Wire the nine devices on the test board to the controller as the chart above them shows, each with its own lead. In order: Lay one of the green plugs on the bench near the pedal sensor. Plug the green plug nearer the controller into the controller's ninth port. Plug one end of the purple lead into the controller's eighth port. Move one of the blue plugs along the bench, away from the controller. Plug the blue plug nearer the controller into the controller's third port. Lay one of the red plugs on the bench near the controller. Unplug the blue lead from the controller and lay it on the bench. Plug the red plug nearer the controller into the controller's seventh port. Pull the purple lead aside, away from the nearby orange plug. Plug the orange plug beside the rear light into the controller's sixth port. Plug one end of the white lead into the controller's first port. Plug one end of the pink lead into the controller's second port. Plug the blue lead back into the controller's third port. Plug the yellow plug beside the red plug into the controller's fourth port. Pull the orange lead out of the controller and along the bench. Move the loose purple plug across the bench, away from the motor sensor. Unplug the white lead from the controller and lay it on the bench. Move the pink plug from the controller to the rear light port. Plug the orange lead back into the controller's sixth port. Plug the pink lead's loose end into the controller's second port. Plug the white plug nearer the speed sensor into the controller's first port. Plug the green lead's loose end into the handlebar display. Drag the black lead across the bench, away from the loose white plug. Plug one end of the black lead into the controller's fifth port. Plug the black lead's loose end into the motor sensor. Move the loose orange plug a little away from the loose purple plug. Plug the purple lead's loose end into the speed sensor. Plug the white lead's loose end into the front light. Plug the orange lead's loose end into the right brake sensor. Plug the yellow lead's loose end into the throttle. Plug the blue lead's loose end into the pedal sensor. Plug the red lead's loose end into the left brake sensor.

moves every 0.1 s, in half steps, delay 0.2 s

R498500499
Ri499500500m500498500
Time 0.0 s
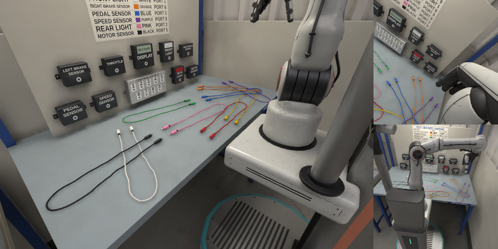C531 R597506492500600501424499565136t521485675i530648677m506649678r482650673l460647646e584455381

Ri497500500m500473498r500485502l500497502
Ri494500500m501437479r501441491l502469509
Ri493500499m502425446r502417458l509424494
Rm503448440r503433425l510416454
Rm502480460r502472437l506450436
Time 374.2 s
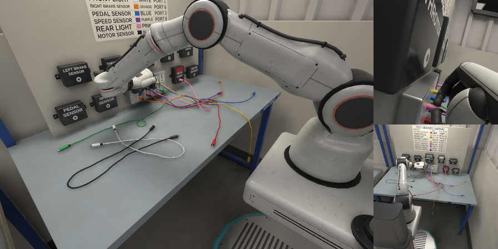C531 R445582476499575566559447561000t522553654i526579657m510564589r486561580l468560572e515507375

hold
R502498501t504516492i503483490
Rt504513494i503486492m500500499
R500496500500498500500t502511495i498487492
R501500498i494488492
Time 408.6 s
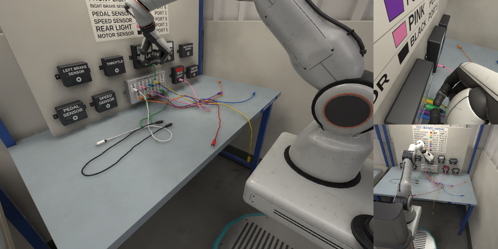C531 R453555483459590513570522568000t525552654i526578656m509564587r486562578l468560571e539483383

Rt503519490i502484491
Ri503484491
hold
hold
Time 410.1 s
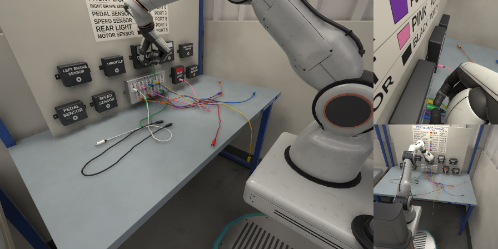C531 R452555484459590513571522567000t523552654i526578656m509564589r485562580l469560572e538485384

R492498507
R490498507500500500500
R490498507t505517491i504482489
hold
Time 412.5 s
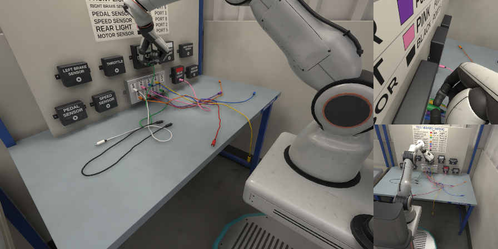C531 R452555485459590513570522568000t523552654i526579657m509563590r486561580l469559573e538485385

Rt500503499i500497498
Rt500504499i501496498m500501499r500501499l500501499
Rt500502499i500498499m500500499r500500499l500500499
Rt500499500i501500500m500499500
Ri500501500m500499501r500499501l500499501
Rt500498500i500502500
Rt500497500i499502500
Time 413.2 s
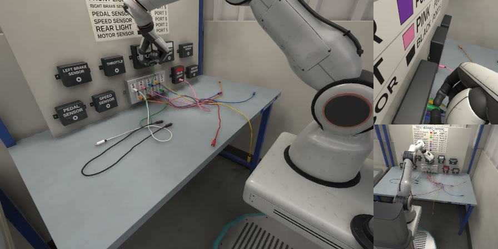C531 R452555485459590513570522568000t523551654i527579657m509563591r486560581l469559573e538485385

Rt500497500i499503500
Rt501496500i499507500m500500505r500499503l501499503
Rt501497501m500500509l502497504
Rm500500509r500498509l502497505
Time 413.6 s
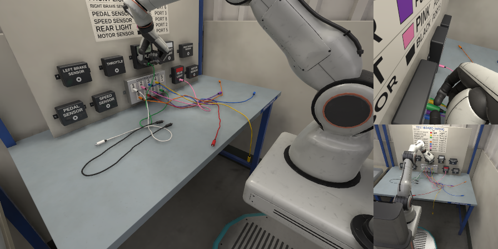C531 R452555484459590513570522567003t523548654i526583657m509562592r486560582l468558574e538485385

Rm500500507l501498504
R508488493m500499504r500499506
R518472486i500499500m500500503r500500503l501500502
R519464467502496501500r500500502l501500502
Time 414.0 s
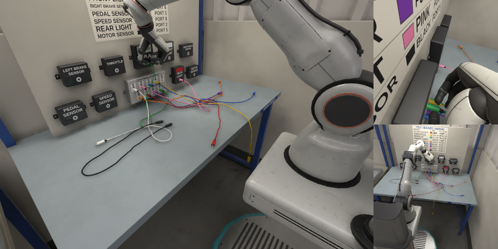C531 R452555484459590513570522568008t524545655i525588657m509562603r486557591l470554580e538485384

R512472440503490500500
R501488414504484498500t500497500i499503500m500500501r500500501l500501502
R491504401506482499500
R484516394506482499500
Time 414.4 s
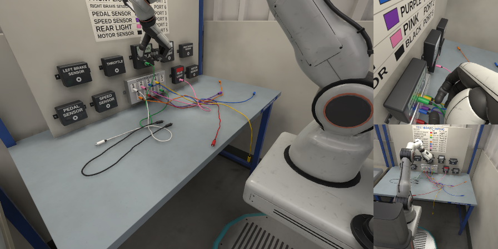C531 R454549475458590512567521572008t524545655i525588657m509562605r486557593l470554583e543477378

R481522389504482498500l500501501
R479526387504482498500
R479528390504482498500
R477530391504482498500
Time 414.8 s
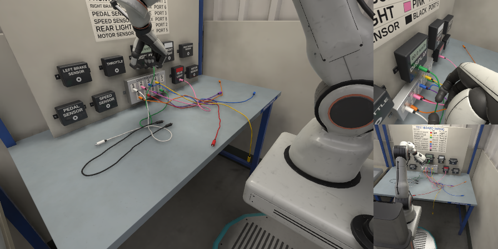C531 R450553451457590511556517581012t524542655i524591657m509562605r486557594l470556584e550468366

R475530392503482500500
R475532389503482500500
R478532392503484500500
R477532393503484500500
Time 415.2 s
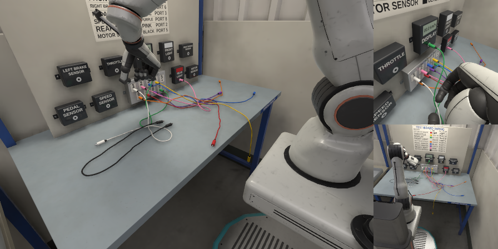C531 R444560427457590509545513589013t524542655i524591657m509562605r486557594l470556585e552464357

R475532392503482500500
R474534391503482500500
R477536393503484500500
R477538393503482500500
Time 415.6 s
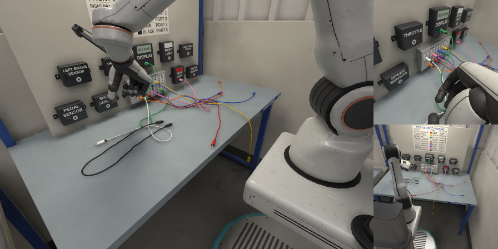C531 R438567402456590507533509594012t524542655i524591657m509562605r486557594l470556585e552464350

R476536395504482501500
R476538395504482501500
R476542395503482500500
R476546398503482500500
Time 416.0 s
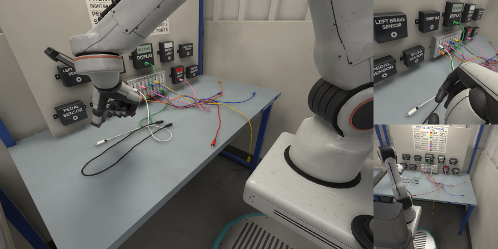C531 R432576379456590505521505598012t524542655i524591657m509562605r486557594l470556585e547466343

R475550402503482500500
R480558413503484500500
R484566434502488501500
R491566458500492500500
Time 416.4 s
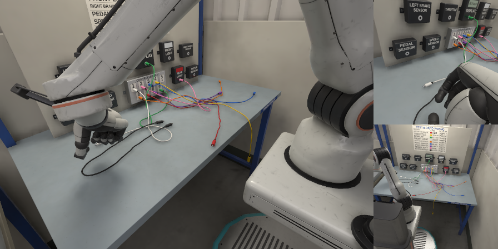C531 R427587356456590503509501600012t524542655i524591657m509562605r486557594l470556585e540470335

R496552482499496502500
R501530496
hold
R503500502
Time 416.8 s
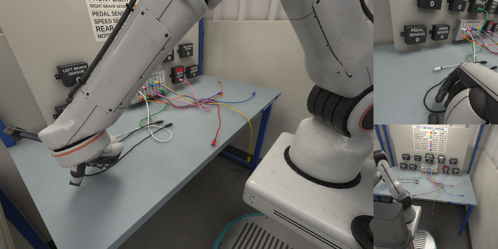C531 R424601348456590502504500600012t524542655i524591657m509562605r486557594l470556585e532477330

hold
hold
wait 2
R502498504
hold
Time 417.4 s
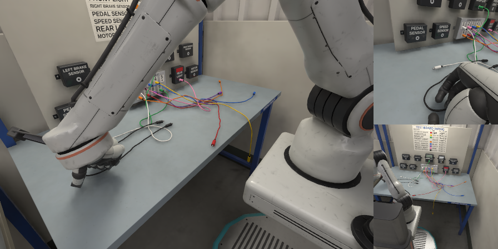C531 R424601348456590502504500600012t524542655i524591657m509562605r486557594l470556585e532477330

hold
hold
R503510510500498500500
R503520517
R502522514
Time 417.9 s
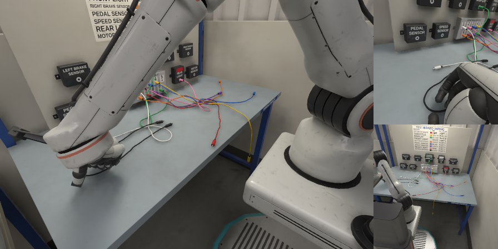C531 R424601349456590502504500600012t524542655i524591657m509562605r486557594l470556585e532477330

R502516507500500500500
R503512502
R502508501
R502506501
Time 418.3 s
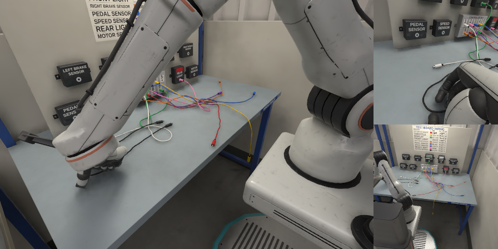C531 R424606351456590501503500600012t524542655i524591657m509562605r486557594l470556585e530479331

hold
Ri500501500
Rt500503500i500497500
Rt500505500i501495500
hold
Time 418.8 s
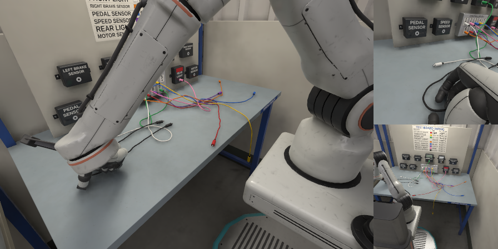C531 R424607351456590501503500600012t524542655i525591657m509562605r486557594l470556585e529480331

R502500501t500503500i501495500
Rt500502500i500495500
Rt500502500i500495500
Rt499503500i500495500
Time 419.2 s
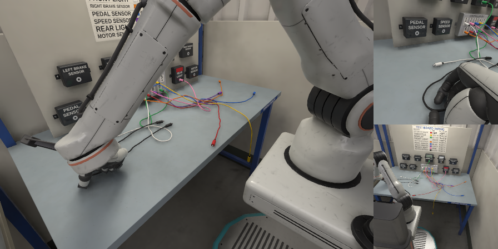C531 R424607351456590501503500600004t525548654i526584657m509562605r486557594l470556585e529480331

Rt500503500i501495500
Rt500504500i501495500
Rt500504500i501495500
Rt499504500i500496500
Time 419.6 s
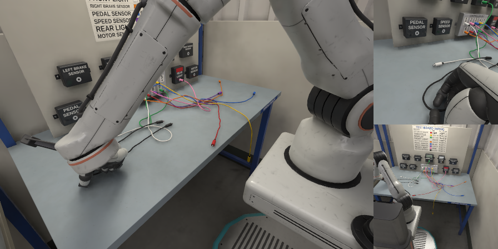C531 R424607352456590501503500600000t525551654i526578657m509562605r486557594l470556585e529480331

Rt499504500
Rt500504501
Ri501496499
Rt500504500
